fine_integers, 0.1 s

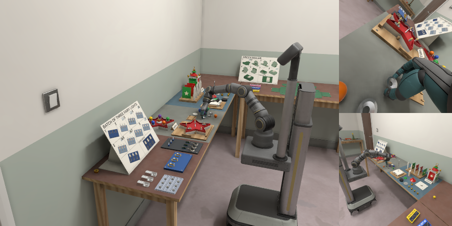R 515 -145 793, 0 0 -100, 27 96 0, 17, tips 12 19 105, 12 61 105, 5 36 62. Base. Camera 26 1868 1640, 34 -87 -37, -93 -36 -1
51507,-14508,79287,-4300,-31113,-36,1689,1234,1902,10473,1228,6082,10542,544,3619,6191,0,0,0

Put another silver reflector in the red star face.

51510,-14510,79304,-4300,-31116,-35,987,1234,2402,10473,1228,5482,10542,540,3621,6203,1,8,1
